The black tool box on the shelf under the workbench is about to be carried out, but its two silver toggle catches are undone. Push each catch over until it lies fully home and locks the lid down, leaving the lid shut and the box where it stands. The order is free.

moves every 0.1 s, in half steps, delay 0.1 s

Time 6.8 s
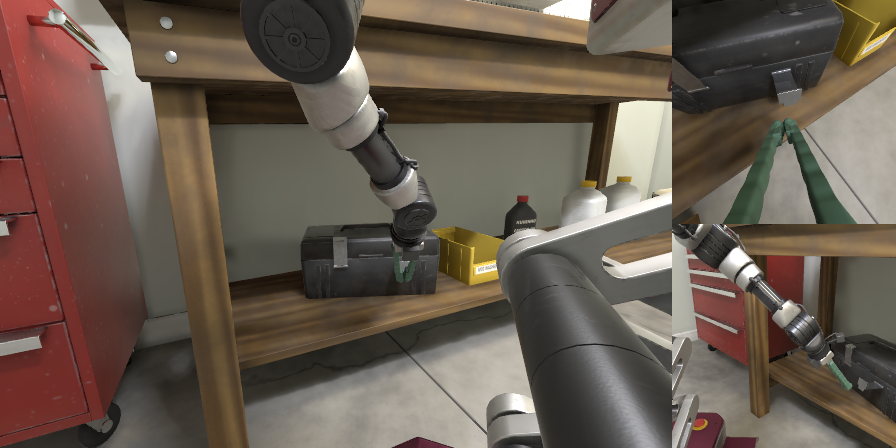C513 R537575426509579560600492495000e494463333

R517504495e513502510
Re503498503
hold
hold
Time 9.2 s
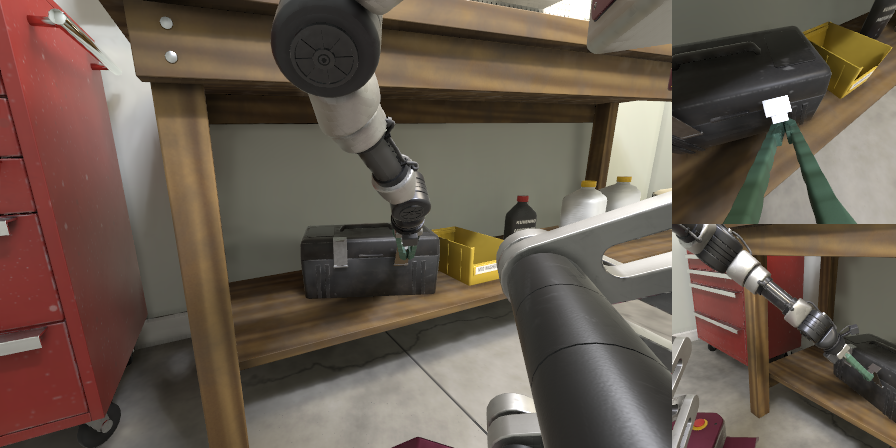C513 R538564445516567573599489488000e498466335

R500488541
R502494534
R500496526
hold
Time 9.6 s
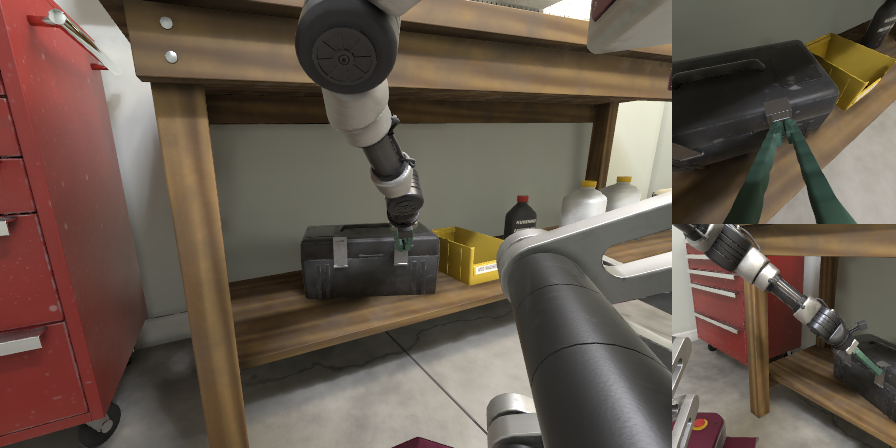C513 R538562453517566573599489488000e504464340

R501498502
hold
hold
R502496473500498500540
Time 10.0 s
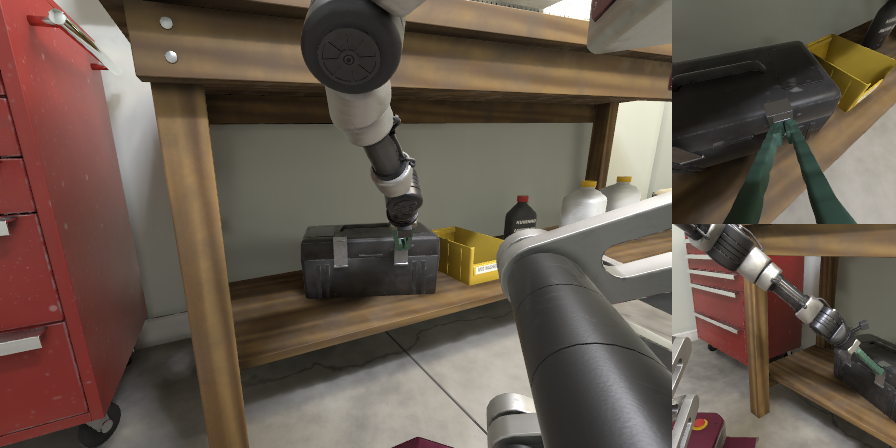C513 R538562454517566573599488488000e504464340

R502490445500498500540
R501484421500500500540
R500480413500500500540e434498443
R496476410500500500540e437484449
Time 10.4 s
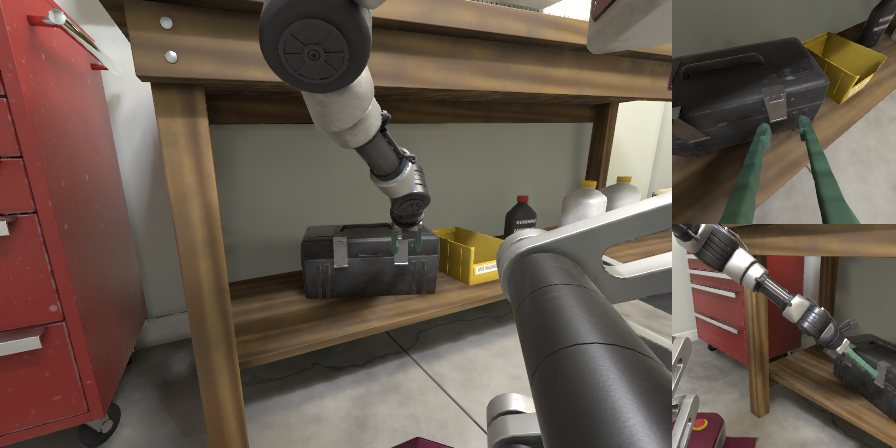C513 R538560441516566574599489489046e495465332

R495476417500500500540e445484452
R498486451
hold
hold
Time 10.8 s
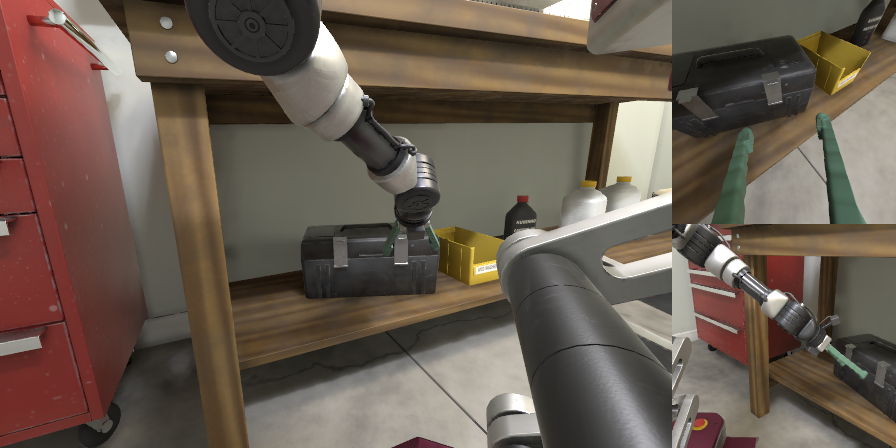C513 R537556427515566574599489489096e483462323

hold
hold
hold
hold
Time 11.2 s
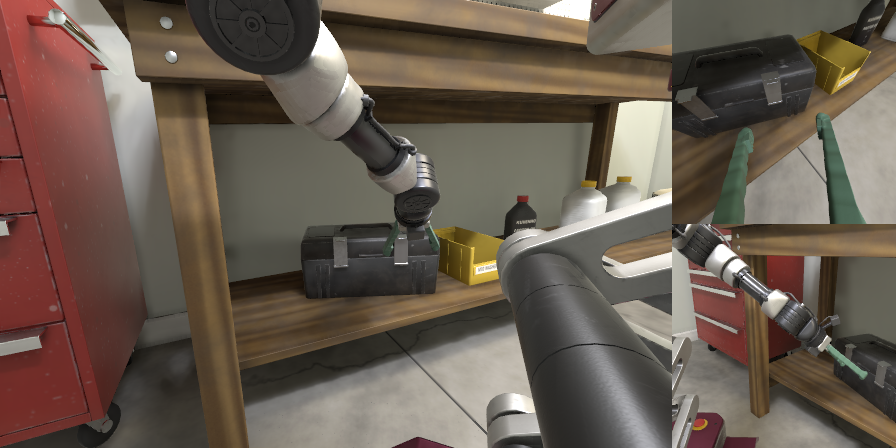C513 R537556427516566574599489489096e483462323

hold
hold
hold
hold
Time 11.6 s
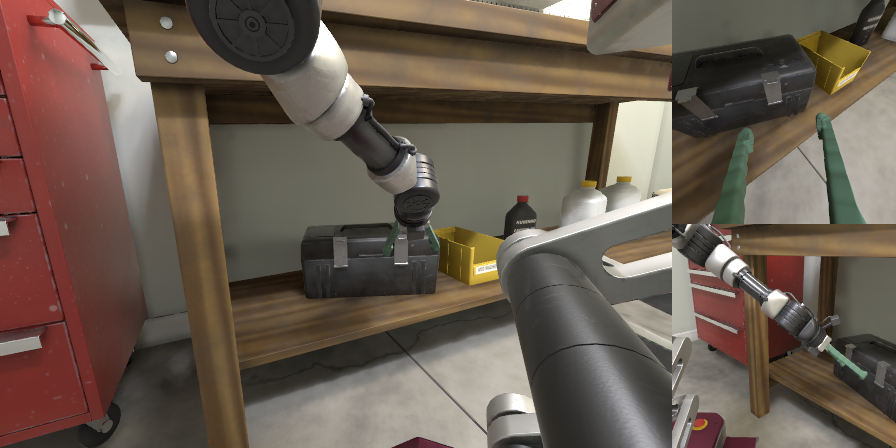C513 R537556427516566574599489489096e483462323

hold
hold
hold
hold
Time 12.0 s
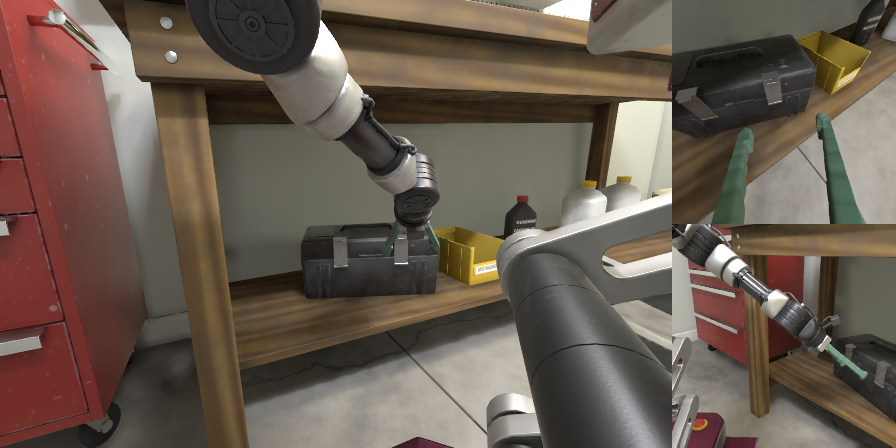C513 R537556427516566574599489489096e483462323

hold
hold
hold
hold
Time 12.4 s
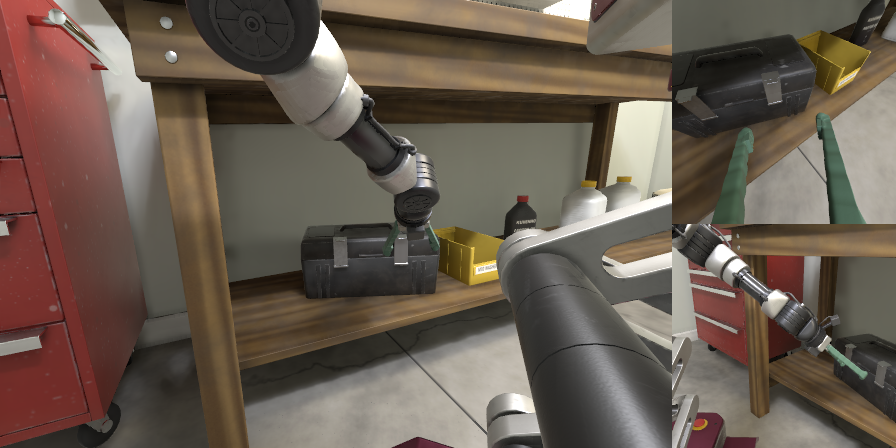C513 R537556427516566574599489489096e483462323

done
